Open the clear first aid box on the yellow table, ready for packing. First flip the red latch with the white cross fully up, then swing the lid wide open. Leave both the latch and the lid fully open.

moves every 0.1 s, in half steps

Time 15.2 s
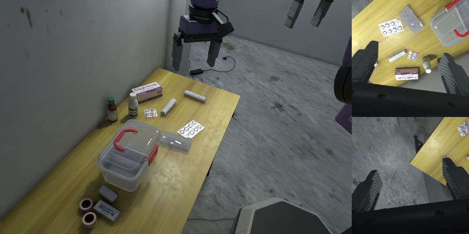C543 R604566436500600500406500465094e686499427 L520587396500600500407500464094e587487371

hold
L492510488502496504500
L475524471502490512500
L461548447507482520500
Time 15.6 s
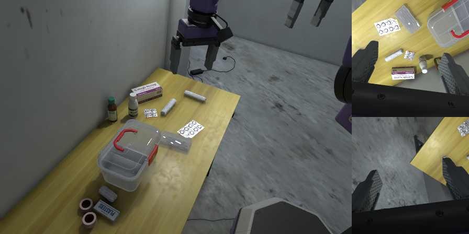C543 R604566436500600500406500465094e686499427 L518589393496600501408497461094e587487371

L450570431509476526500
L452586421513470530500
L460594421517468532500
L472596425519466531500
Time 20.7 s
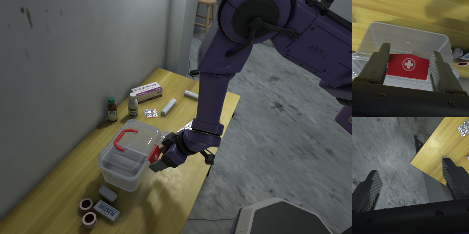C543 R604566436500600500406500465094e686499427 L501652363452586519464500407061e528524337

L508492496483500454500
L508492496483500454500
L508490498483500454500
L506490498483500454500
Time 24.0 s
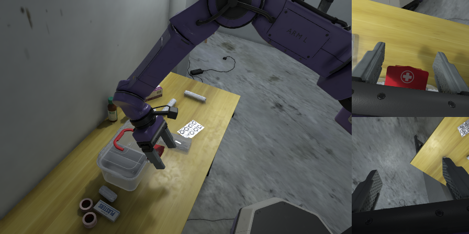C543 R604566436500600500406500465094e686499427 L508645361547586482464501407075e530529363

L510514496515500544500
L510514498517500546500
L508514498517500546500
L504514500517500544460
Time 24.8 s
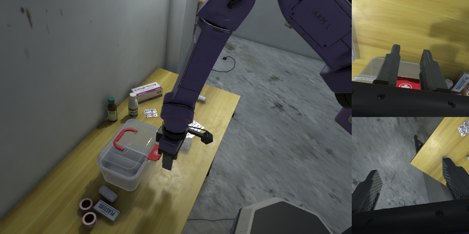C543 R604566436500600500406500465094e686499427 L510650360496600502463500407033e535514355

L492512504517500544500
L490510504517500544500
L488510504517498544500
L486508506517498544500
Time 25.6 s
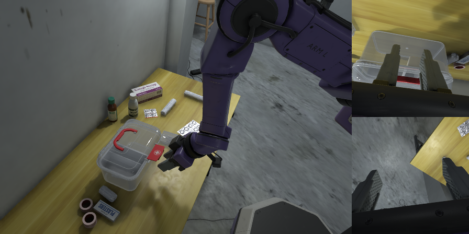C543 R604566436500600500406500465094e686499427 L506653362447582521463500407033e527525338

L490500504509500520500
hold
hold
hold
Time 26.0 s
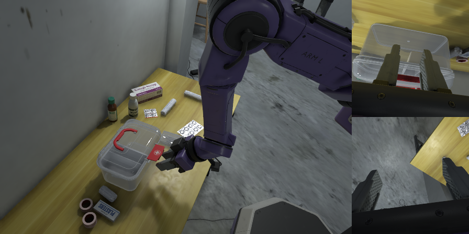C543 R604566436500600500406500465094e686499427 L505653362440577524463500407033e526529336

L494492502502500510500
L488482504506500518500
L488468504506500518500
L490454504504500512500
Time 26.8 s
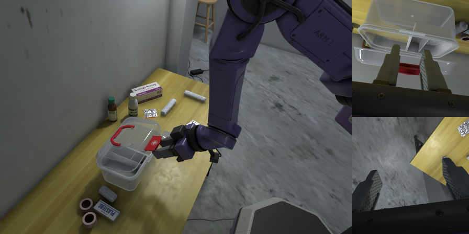C543 R604566436500600500406500465094e686499427 L501640363433570526463500407033e531516342

L441402524502500504500e574410574
L429406528504500508500e567430552
L417418532504500512500e547456525
L411430534506500516500e529476519
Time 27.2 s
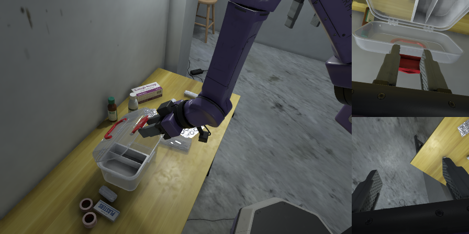C543 R604566436500600500406500465094e686499427 L489621369431567528463500407033e543502352

L413450532506498516500e513496530
L423464530506500516500e501506528
L439478526504500512500e494510516
L455486519502500508500e490510504
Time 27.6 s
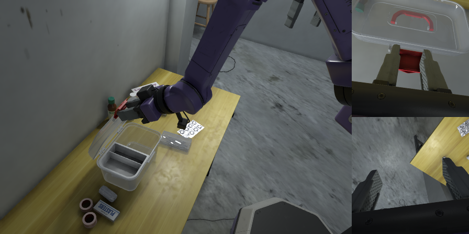C543 R604566436500600500407500465094e686499427 L476614374425560530463500407033e544502356

L474494509e494508502
L488496504
hold
hold
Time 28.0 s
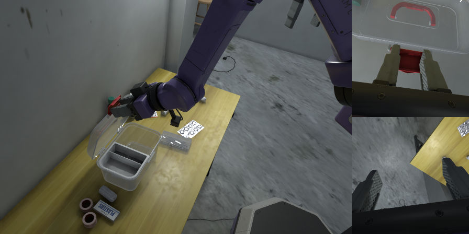C543 R604566436500600500406500465094e686499427 L471613375424558530463500407033e544503356

hold
L500498500500500502540
L500500500500500502540
L500500500500500500538
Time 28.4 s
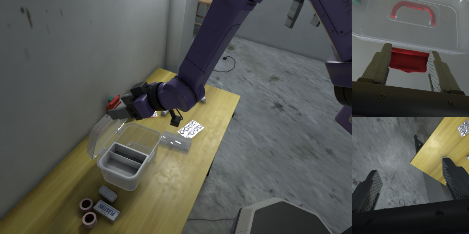C543 R604566436500600500406500465094e686499427 L471613375424557530463500407071e544503356

hold
L500498500502500502500
L496496502506500514500
L492494504511500528500
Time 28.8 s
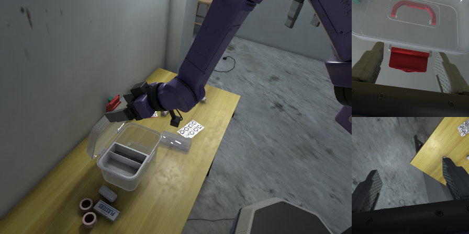C543 R604566436500600500406500465094e686499427 L471613375423557530463500407078e543504357

L490492504515500538500
L490490504515500540500
L490488504515500542500
L490488502515500542500
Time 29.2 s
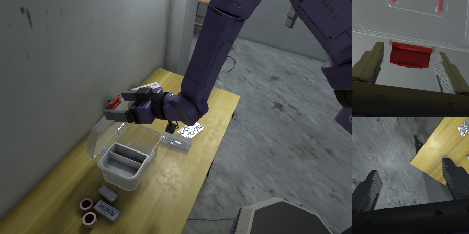C543 R604566436500600500406500465094e686499427 L469611377412534534463500407078e538511360

L490488502517500542500
L492488502517500540500e468564517
L494492502513500530500
L498494500509500520500
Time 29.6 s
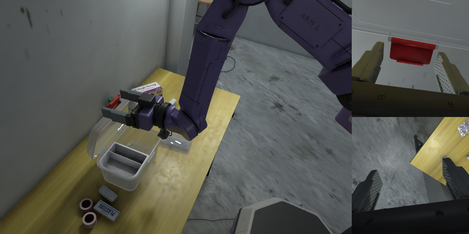C543 R604566436500600500406500465094e686499427 L467609377407509536464500407078e533522364

hold
hold
hold
L500500500500500500460
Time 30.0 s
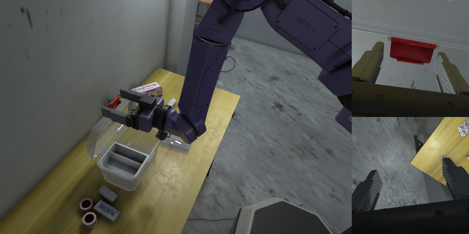C543 R604566436500600500406500465094e686499427 L467609377407505537463500407078e532524365

L500500500500500500460
L500500500500500500460
L500500500500500500490
L500500500500500500490
L500500500500500500490
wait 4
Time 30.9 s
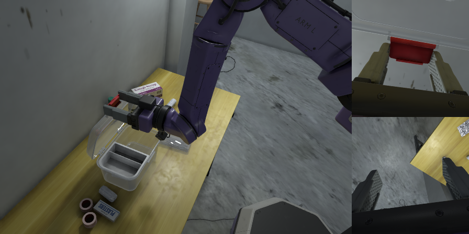C543 R604566436500600500406500465094e686499427 L467609377407504536464500407061e532524364

L492498504496500494500
L480496509494500488500
L466496515491500480500
L458498517489500474500
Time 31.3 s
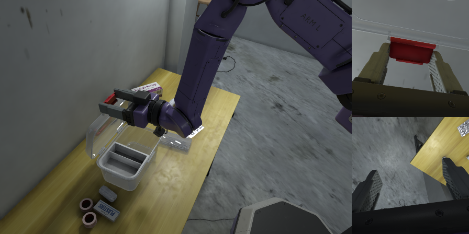C543 R604566436500600500406500465094e686499427 L463608379408513536463500407061e533520362

L453500519487500468500
L449502519485500466500
L447506519485500464500
L447510521485500462500
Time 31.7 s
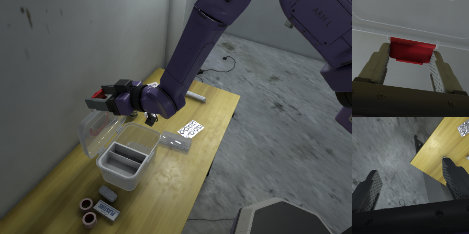C543 R604566436500600500406500465094e686499427 L454609382413535535463500407061e535514358

L449516519485500462500
L451518519485500462500
L453522519485500462500
L455526519485500462500
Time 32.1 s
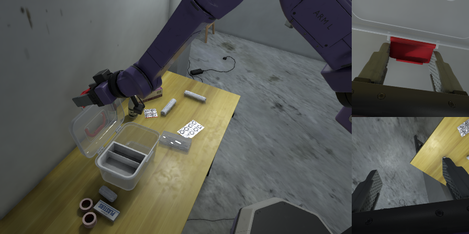C543 R604566436500600500406500465094e686499427 L444613386424557530463500407061e535514355

L456530517485500462500
L462530515485500464500
L468528511487500466500
L474524509487500470500
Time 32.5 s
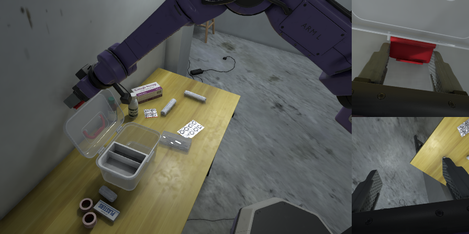C543 R604566436500600500406500465094e686499427 L438618389439575524463500407061e531520353

L480520507489500472500
L486514506489500476500
L492508504491500478500
L498504502492502482500
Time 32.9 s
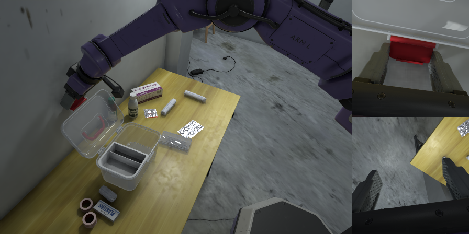C543 R604566436500600500406500465094e686499427 L435621390451585519464500407061e528527354

L502500500496500486500
hold
L502498498
hold
hold
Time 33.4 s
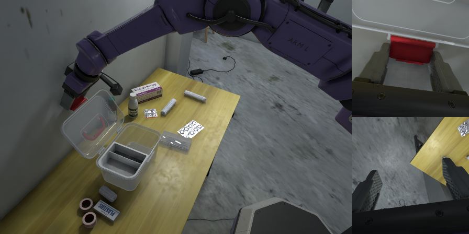C543 R604566436500600500406500465094e686499427 L435621390454587518464500407061e527529354

L500500500500500500517
hold
hold
L502500500
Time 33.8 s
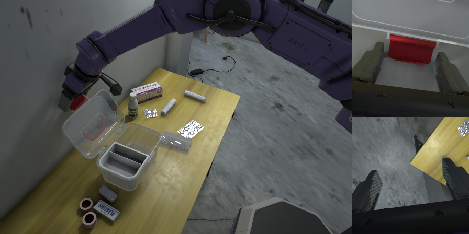C543 R604566436500600500406500465094e686499427 L435621390454587518464500407078e527529354

L510488498500500500516
L522466493
L542440487
L563422476
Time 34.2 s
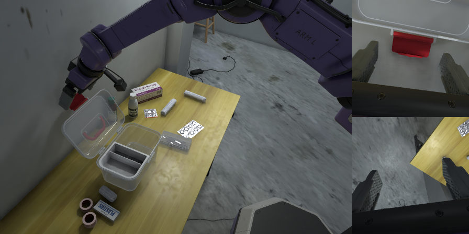C543 R603566436500600500406500465094e686499427 L439615388454587518463500407094e529523353

L583416468
L597418459498500498500
L597432459
L587450462
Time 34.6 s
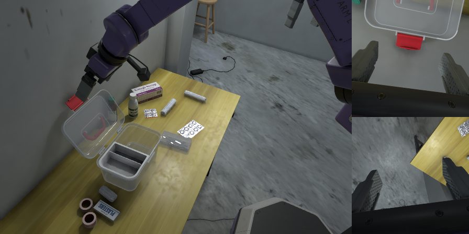C543 R604566436500600500406500465094e686499427 L456601382454587518463500407094e541503348

L563470472
L534486485
hold
hold
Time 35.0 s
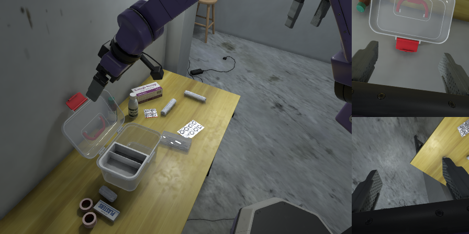C543 R604566436500600500407500465094e686499427 L462598379454587518463500407094e547497345

hold
hold
hold
hold
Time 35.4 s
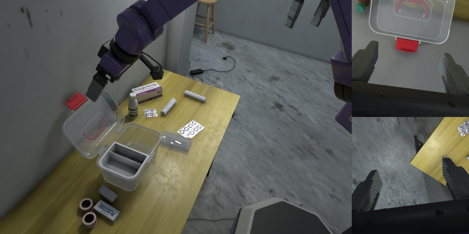C543 R604566436500600500407500465094e686499427 L462598379454587518464500407094e547497345

hold
hold
hold
hold
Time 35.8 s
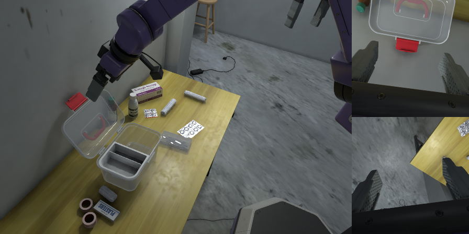C543 R604566436500600500407500465094e686499427 L462598379454587518463500407094e547497345

hold
hold
hold
hold
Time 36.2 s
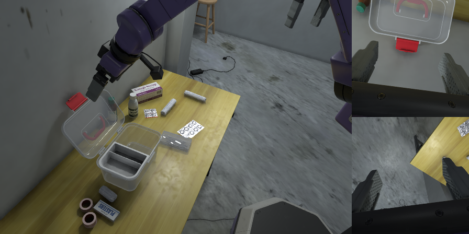C543 R604566436500600500406500465094e686499427 L462598379454587518463500407094e547497345

done
